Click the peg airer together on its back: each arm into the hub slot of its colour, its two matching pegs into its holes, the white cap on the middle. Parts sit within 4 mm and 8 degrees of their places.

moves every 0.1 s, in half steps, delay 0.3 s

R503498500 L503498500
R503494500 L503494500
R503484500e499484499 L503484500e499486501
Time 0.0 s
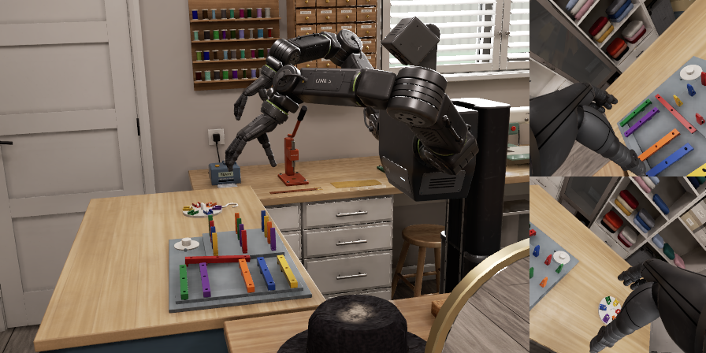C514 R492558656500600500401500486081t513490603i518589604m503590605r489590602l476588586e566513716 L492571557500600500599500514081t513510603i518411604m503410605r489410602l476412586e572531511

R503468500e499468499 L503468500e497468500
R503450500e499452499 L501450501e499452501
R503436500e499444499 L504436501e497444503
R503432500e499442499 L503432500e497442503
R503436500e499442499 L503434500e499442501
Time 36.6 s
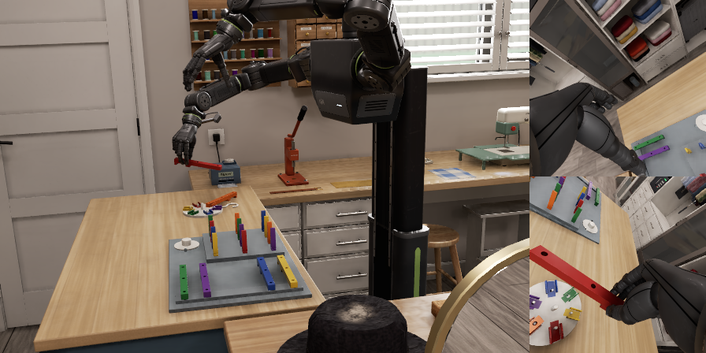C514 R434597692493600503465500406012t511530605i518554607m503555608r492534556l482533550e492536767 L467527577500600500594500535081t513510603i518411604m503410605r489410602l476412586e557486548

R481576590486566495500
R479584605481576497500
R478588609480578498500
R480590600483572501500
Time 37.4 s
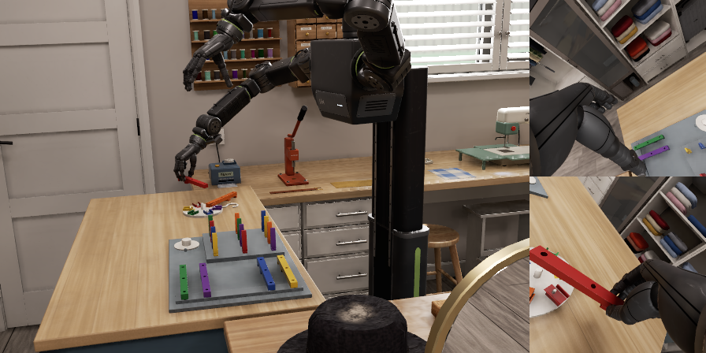C514 R429618716495600491418491443012t511530605i518554607m503555608r492534556l482533550e499537772 L468527577500600500594500535081t513510603i518411604m503410605r489410602l476412586e557486548

R500530508
R501514501
hold
hold
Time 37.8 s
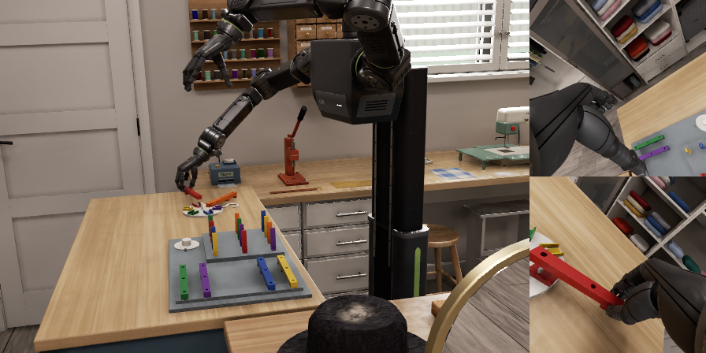C514 R427629722493599488410488458012t511530605i518554607m503555608r492534556l482533550e501543771 L467527576500600500594500535081t513510603i518411604m503410605r489410602l476412586e557486548

hold
R501504499499502501500
R503508497
R503516497
R504518498
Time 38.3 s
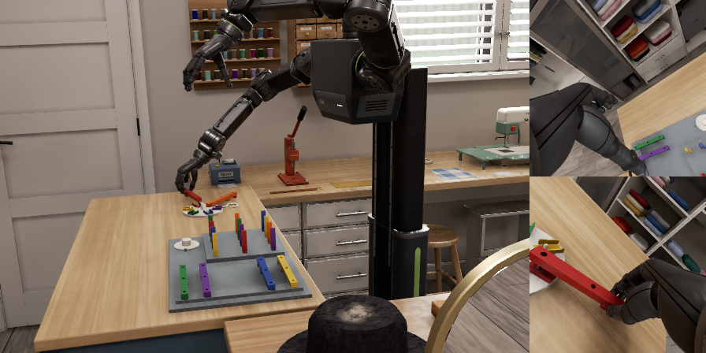C514 R427631722493599488410488458012t511530605i518554607m503555608r492534556l482533550e501545771 L467527576500600500594500535081t513510603i518411604m503410605r489410602l476412586e557486548

R504518498
R504516498
R503510500
hold
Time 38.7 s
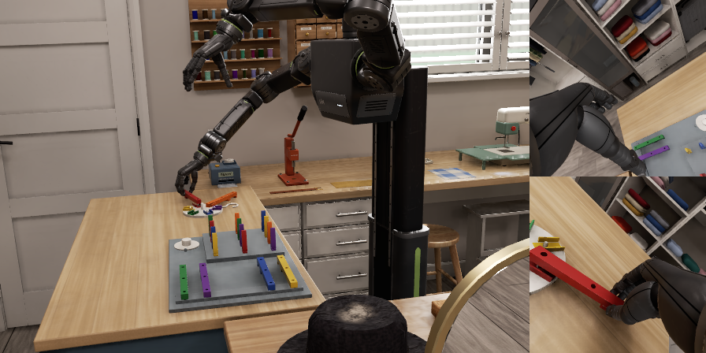C514 R427633722492599488410488459012t511530605i518554607m503555608r492534556l482533550e501547770 L467527576500600500594500535081t513510603i518411604m503410605r489410602l476412586e557486548

hold
hold
R504500498t500501500i500495499m500497499
Ri500498500m500499500
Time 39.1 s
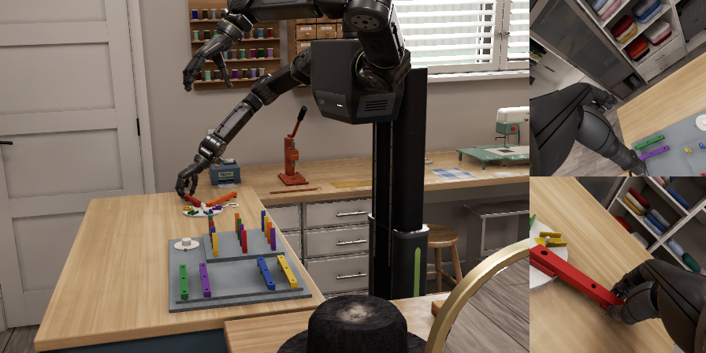C514 R427635722492599488410488459012t511530605i518554607m503555608r492534556l482533550e501548770 L467527576500600500594500535081t513510603i518411604m503410605r489410602l476412586e557486548

Rt500500499i500501500m500501500
R504494498t500500499i499502500m500502500
R508484491504498498500t500499500i499503500m500503500
R517476478510496495500t500498500i499503500m500503500
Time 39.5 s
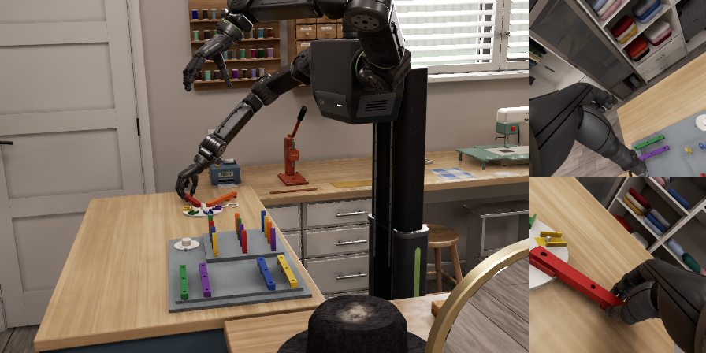C514 R427635722492599488410488459014t511528605i518554607m503555608r492534556l482533550e501549769 L467527576500600500594500535081t513510603i518411604m503410605r489410602l476412586e557486548

R542474447512492492500t500495500i500506499m500505499
R568478416516492491500t501492500i501506499m501505499
R585486396516492491500i502503499m502501499e492510490
R584492395515492492500t501496500i502500499m502499499e489522482
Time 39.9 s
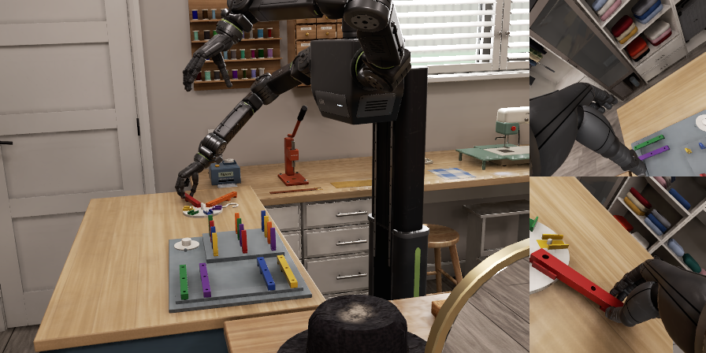C514 R428633720493599490410490458018t511527605i517557607m503558608r492534556l482533550e501547770 L467527577500600500594500535081t513510603i518411604m503410605r489410602l476412586e557486548

R561502423
R536512457i501499499m501499499
R516520485
R507524498
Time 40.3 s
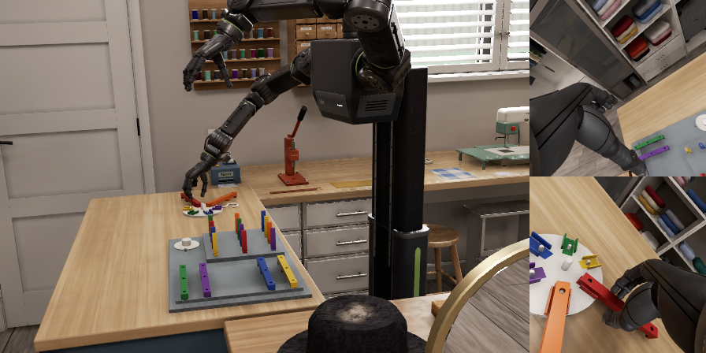C514 R439631707498600498411498454028t512520605i519561606m505561606r492534556l482533550e500548769 L468527576500600500594500535081t513510603i518411604m503410605r489410602l476412586e557486548

R507526501
R509528502
R509528502i501501501
R507526504m500501503
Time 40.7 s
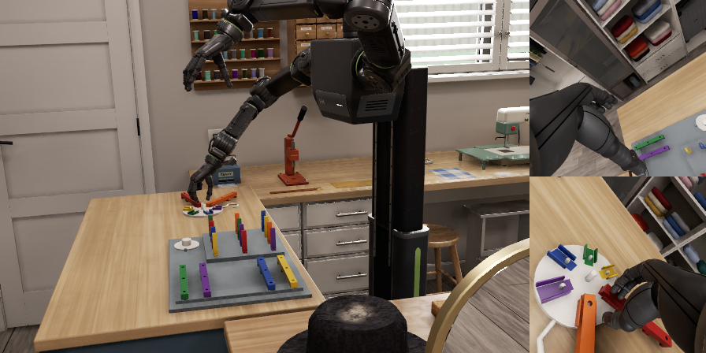C514 R443633701498600500412498453026t512520605i519559605m505559604r492534556l482533550e500551767 L468527576500600500594500535081t513510603i518411604m503410605r489410602l476412586e557486548

R506516503
R506508503m501501504
R506506503
Ri501502501
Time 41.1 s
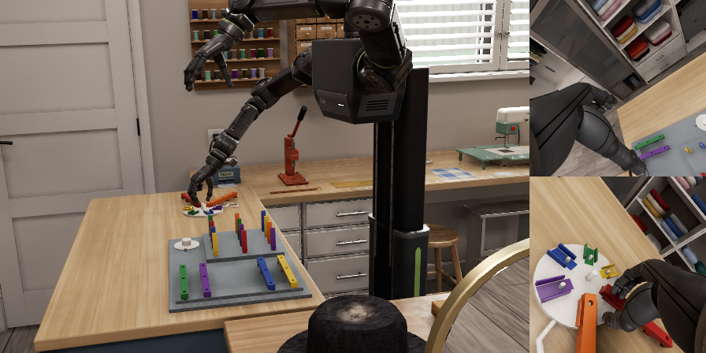C514 R443633701497600499412497453026t512520605i519558605m505559603r492534556l482533550e500552767 L468527576500600500594500535081t513510603i518411604m503410605r489410602l476412586e556486548

Ri501503501m500502504
hold
Ri501503500m500503503
hold
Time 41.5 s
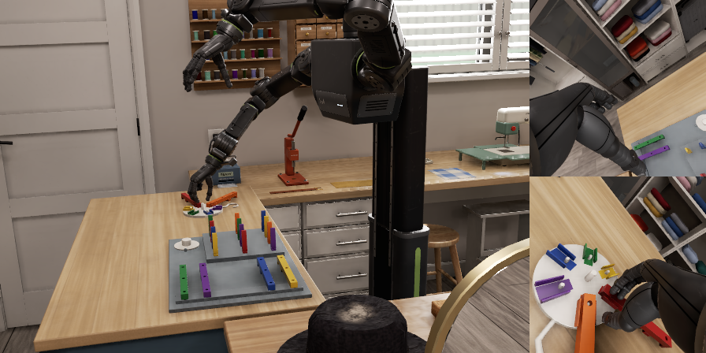C514 R443633701498600500412498453026t512520605i520558606m505558604r492534556l482533550e500551768 L467527576500600500594500535081t513510603i518411604m503410605r489410602l476412586e556486548

R506506500t501498500i501504500m500504503
R506494500i501504500
R504470501m500505503
R503438500i500501499m501505501
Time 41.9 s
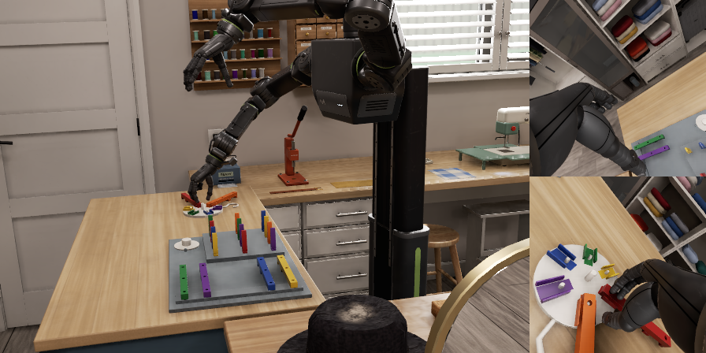C514 R443632702498600500412498453027t512519605i520560606m505559606r492534556l482533550e500551768 L468527576500600500594500535081t513510603i518411604m503410605r489410602l476412586e557486548

R501408501i500498500m500501499
R503392500i499498500m500498498
R504400501m500498498
R503420500
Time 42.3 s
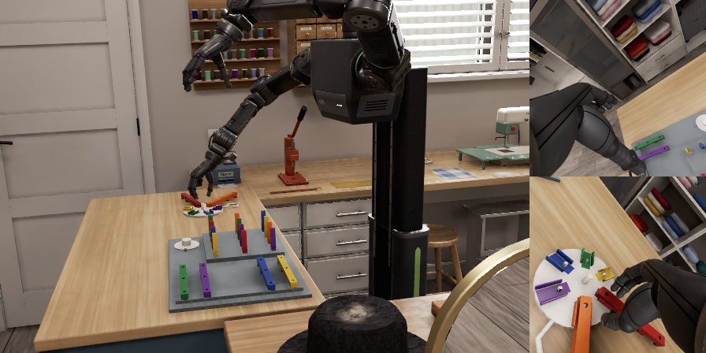C514 R443625701499600500412499453032t513518605i520562605m506563607r492534556l482533550e500547770 L467527576500600500594500535081t513510603i518411604m503410605r489410602l476412586e557486548

R503448500m500499499
hold
hold
hold
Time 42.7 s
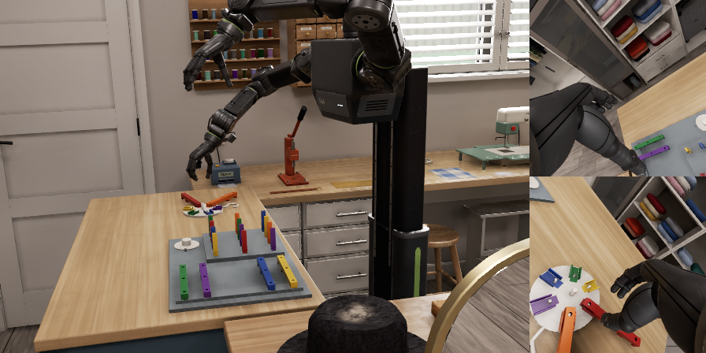C514 R443612702499600500412499453031t513518605i520561606m505561606r492534556l482533550e501541772 L468527576500600500594500535081t513510603i518411604m503410605r489410602l476412586e557486548

hold
B500500501
B499501509
B497502523
B495503540
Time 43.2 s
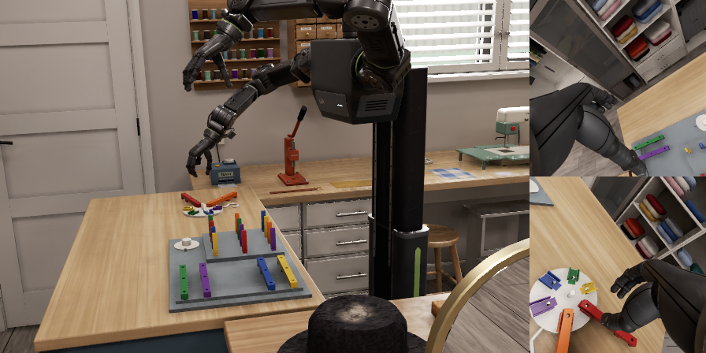C514 R443610702499600500412500452031t513518605i520561606m505561605r492534556l482533550e502539773 L467527576500600500594500535081t513510603i518411604m503410605r489410602l476412586e557486548

B494505554
B493506565
B492507572
B491506575
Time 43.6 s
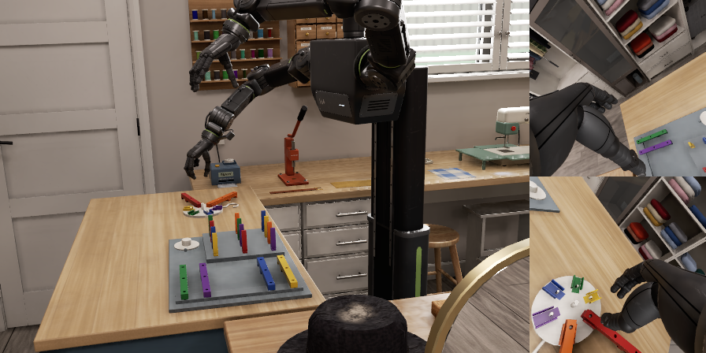C514 R442610691500600500416500446031t513518605i520561606m505561605r492534556l482533550e493539765 L476527568500600500591500542081t513510603i518411604m503410605r489410602l476412586e571486546

B491506573
B492505566
B494505555
B496504541
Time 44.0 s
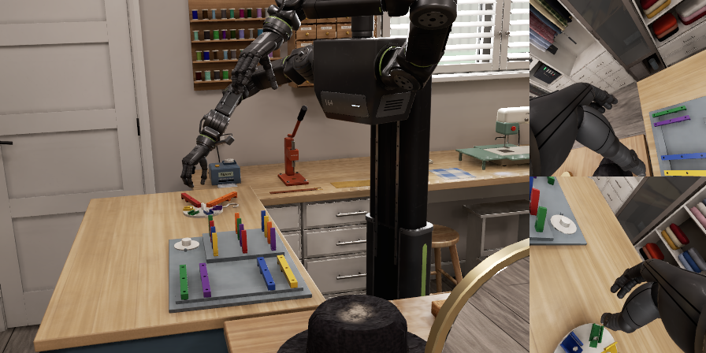C514 R444610665500600500427500432031t513518605i520561606m505561605r492534556l482533550e482539749 L499527550500600500582500558081t513510603i518411604m503410605r489410602l476412586e593486545

B497502525
B499501512
B500500513
B502500526
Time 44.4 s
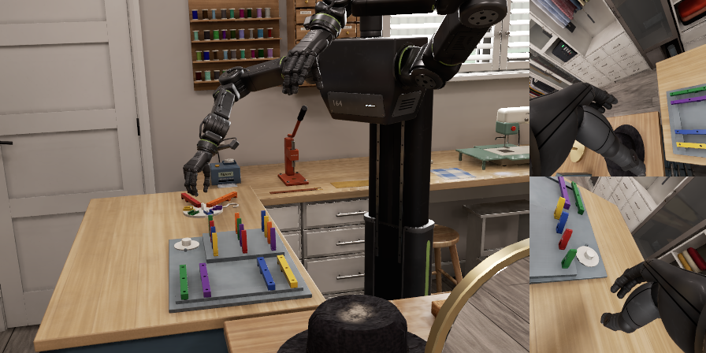C514 R450610642499600500440500420031t513518605i520561606m505561605r492534556l482533550e473539730 L524527538500600500571500571081t513510603i518411604m503410605r489410602l476412586e617486549

B502500543
B503501557
B503501567
B504501573
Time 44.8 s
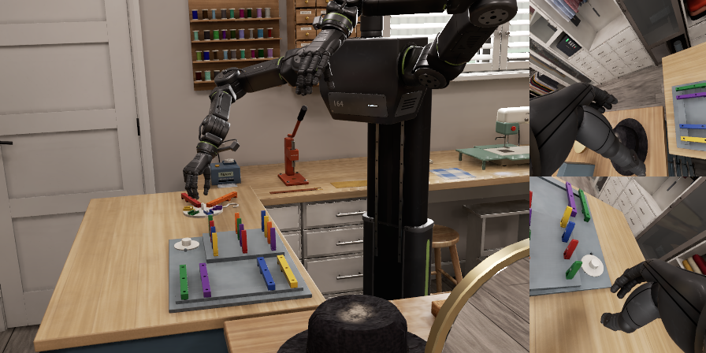C514 R450610636500600500443499418031t513518605i520561606m505561605r492534556l482533550e470539726 L528527536500600500568500574081t513510603i518411604m503410605r489410602l476412586e621486550

B503501575
B503501572
B503501565
B503501554
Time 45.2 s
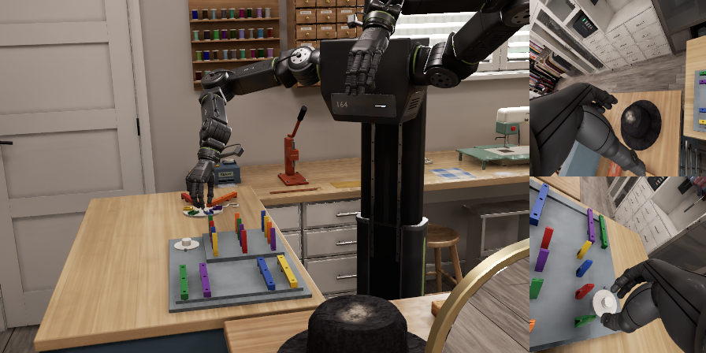C514 R458610611500600500459500409031t513518605i520561606m505561605r492534556l482533550e461539703 L552527526500600500553500585081t513510603i518411604m503410605r489410602l476412586e641486557

B502501541
B501500525
hold
hold
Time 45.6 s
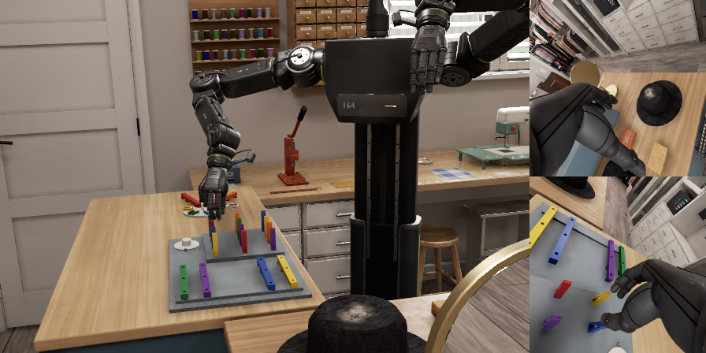C514 R469610587500600500476500403031t513518605i520561606m505561605r492534556l482533550e455539678 L579527521500600500537500593081t513510603i518411604m503410605r489410602l476412586e659486568

hold
hold
hold
hold
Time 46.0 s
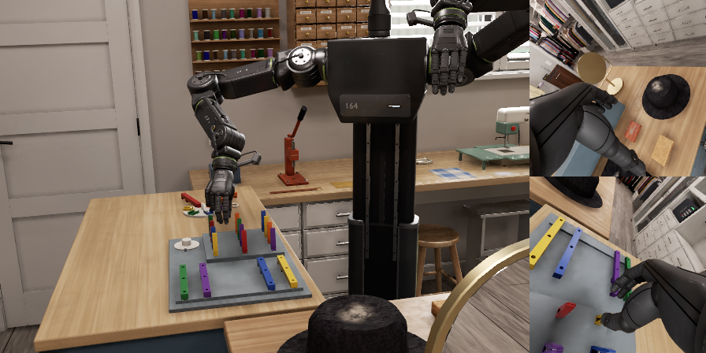C514 R473610582500600500481500402031t513518605i520561606m505561605r492534556l482533550e455539672 L585527521500600500532500595081t513510603i518411604m503410605r489410602l476412586e663486571

R507498498500502500500
R511500494500508500500
R524506482500522500500
R543514464500538500500
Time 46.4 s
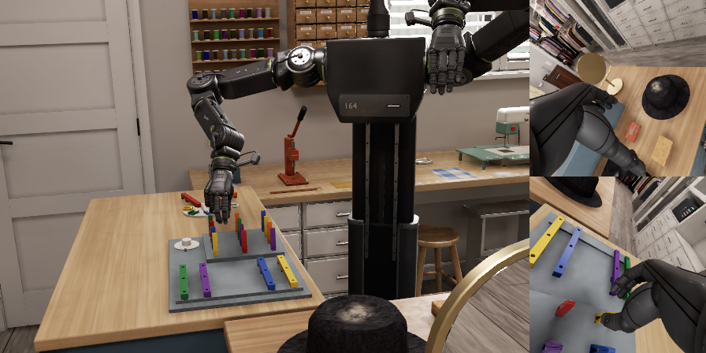C514 R473610582500600500481500402031t513518605i520561606m505561605r492534556l482533550e455539672 L584527520500600500533500595081t513510603i518411604m503410605r489410602l476412586e663486571

R568524443500558500500
R585528426500572500500
R583526429499570501500
R570518440499558501500e555580396
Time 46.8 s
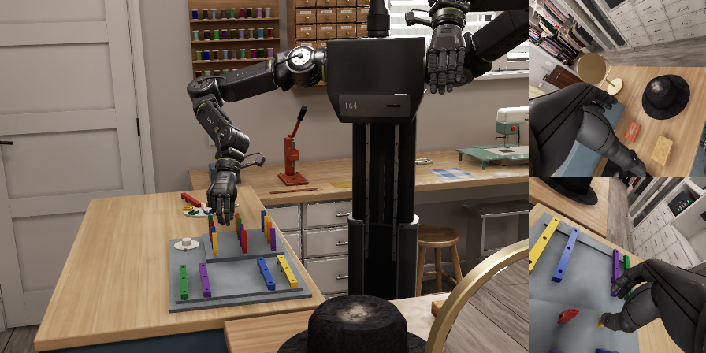C514 R477612578500600500468500405031t513518605i520561606m505561605r492534556l482533550e456547665 L584527521500600500533500595081t513510603i518411604m503410605r489410602l476412586e663486571

R561514453499546501500e531510388
R553514462500540500500e511438365
R548514465500540500500e509394347
R553520453501552501500e545368309
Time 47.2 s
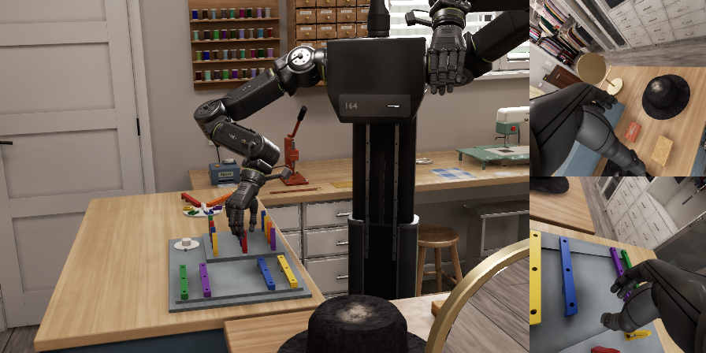C514 R487616568500600500439500421031t513518605i520561606m505561605r492534556l482533550e463560652 L585527520500600500533500595081t513510603i518411604m503410605r489410602l476412586e663486571

R565526437501568501500e599374288
R571528424502578504500e638400298
R571528424500578506500e657446337
R563526439499564504500e634484392
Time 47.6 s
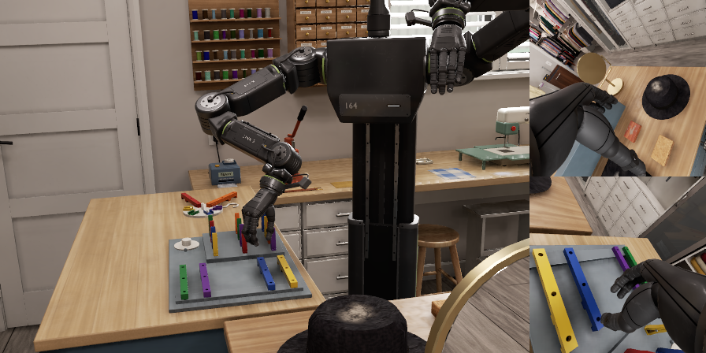C514 R497619561501600500423501436031t513518605i520561606m505561605r492534556l482533550e465549629 L585527521500600500532500595081t513510603i518411604m503410605r489410602l476412586e663486571

R549526461499544501500e601508435
R529522480499524499500e563512465
R512516492e534506483
Re521502489
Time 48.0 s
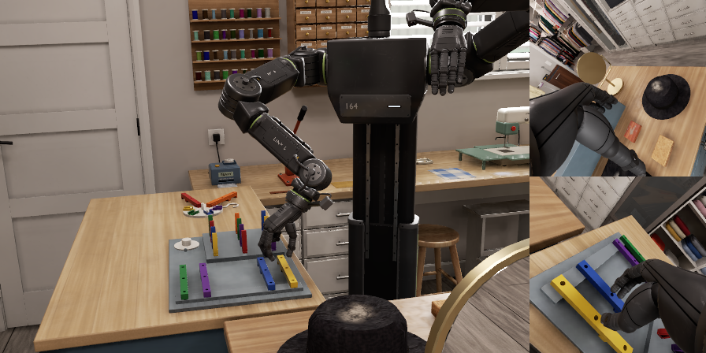C514 R509625548499600501403499476031t513518605i520561606m505561605r492534556l482533550e490538598 L585528520500600500533500595081t513510603i518411604m503410605r489410602l476412586e663486571

hold
R500500503500500500500
hold
hold
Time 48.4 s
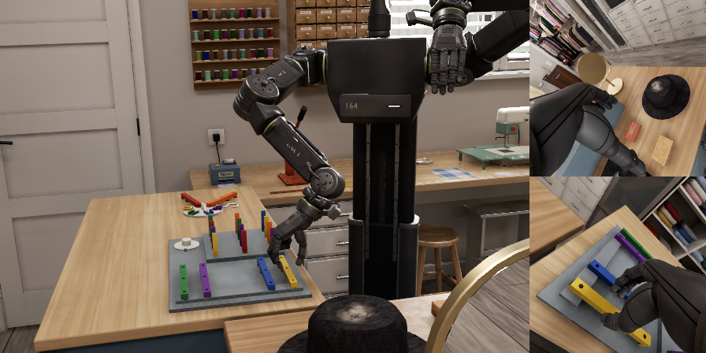C514 R511627546500600500402500483031t513518605i520561606m505561605r492534556l482533550e495538596 L585527521500600500533500595081t513510603i518411604m503410605r489410602l476412586e663486571

hold
hold
hold
R497498503
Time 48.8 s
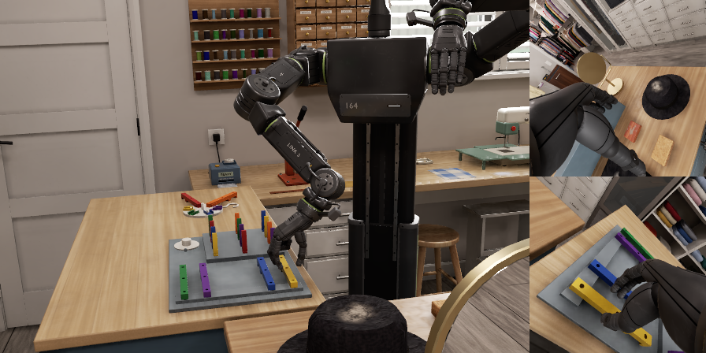C514 R511627546500600500402500483031t513518605i520561606m505561605r492534556l482533550e495538596 L585527520500600500533500595081t513510603i518411604m503410605r489410602l476412586e664486571

hold
R497498503
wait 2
R499510504
R499520504
R499528504
R497528503
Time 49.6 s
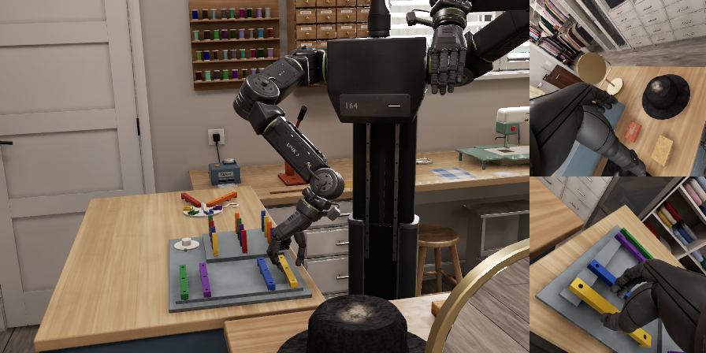C514 R511628546500600500402500483031t513518605i520561606m505561605r492534556l482533550e495538596 L585527520500600500533500595081t513510603i518411604m503410605r489410602l476412586e664486571

R497522503
R497516503
R499510504
hold
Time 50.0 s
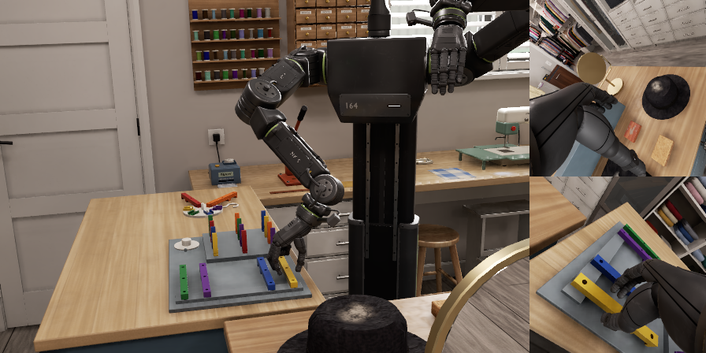C514 R511632546500600500402500483031t513518605i520561606m505561605r492534556l482533550e496541596 L585527520500600500533500595081t513510603i518411604m503410605r489410602l476412586e663486571

hold
hold
Rt500507500i498494500m498494500
Rt500511500i499496500m498495501
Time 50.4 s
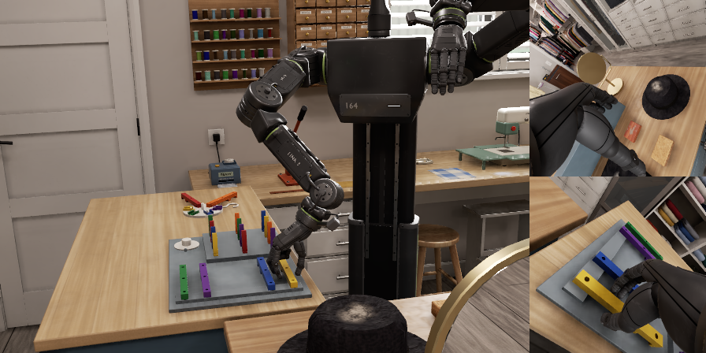C514 R511633547500600500402500483031t513518605i520561606m505561605r492534556l482533550e496542597 L585527520500600500533500595081t513510603i518411604m503410605r489410602l476412586e664486571

Rt501511500i499496500m498495501
Rt501508500i500496500m499495500
Ri500496500m500494499
Rt500503499i500496500m500494499
Rt500506498i500496500m500494499
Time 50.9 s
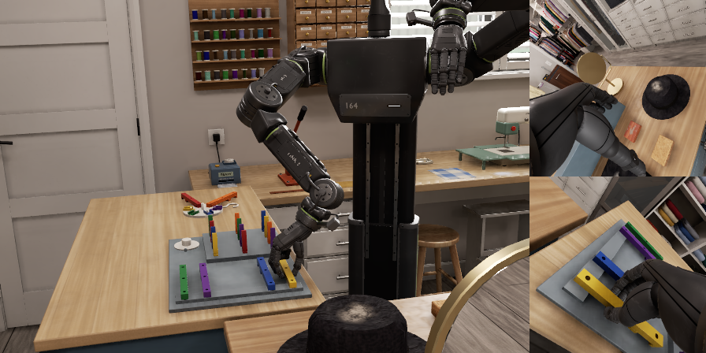C514 R511633547500600500402500483016t513528605i518556606m503555606r492534556l482533550e496542597 L585527520500600500533500595081t513510603i518411604m503410605r489410602l476412586e664486571

Rt500508498i500496500m500494499
Rt500511497i500496500m501493498
Rt500513496i500496500
Rt500514496i499495499
hold
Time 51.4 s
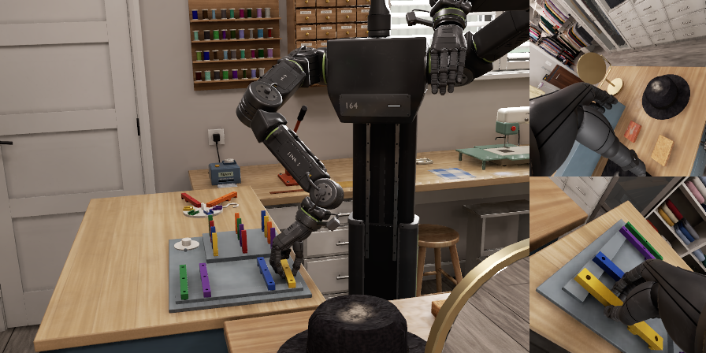C514 R510633547500600500402500483012t514528605i518553606m503552607r492534556l482533550e496542597 L585527520500600500533500595081t513510603i518411604m503410605r489410602l476412586e663486571

hold
R499492501
R499478501
R499450501e493460493
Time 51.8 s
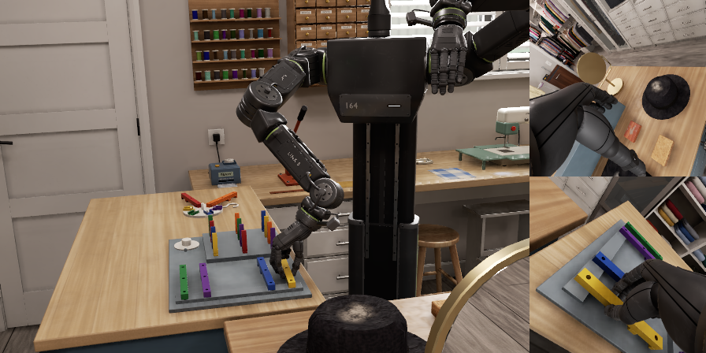C514 R511633547500600500402500483011t513529605i518553607m503552607r492534556l482533550e496542597 L585527520500600500533500595081t513510603i518411604m503410605r489410602l476412586e663486571

R500420503e491426489
R496396510499498501500e488394489
R488386522500494500500e483376498 Le497504497
R472390550501488501500e463372518
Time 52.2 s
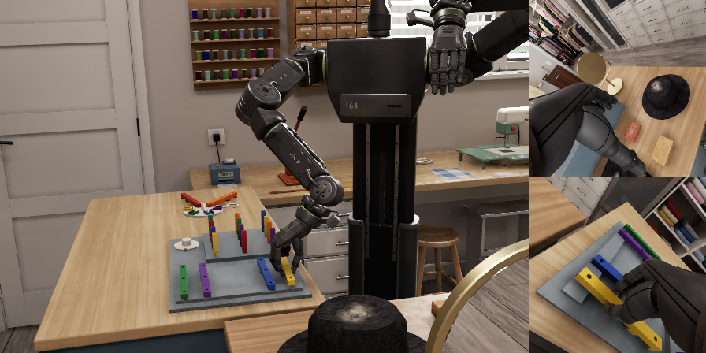C514 R510631546500600500402500483011t513529605i518554607m503553607r492534556l482533550e495540596 L585527520500600500533500595081t513510603i518411604m503410605r489410602l476412586e663486571

R450402579501480501500e441378541
R428432610501470501500
R412460634501464501500e392438594
R406482650503460500500e380464616
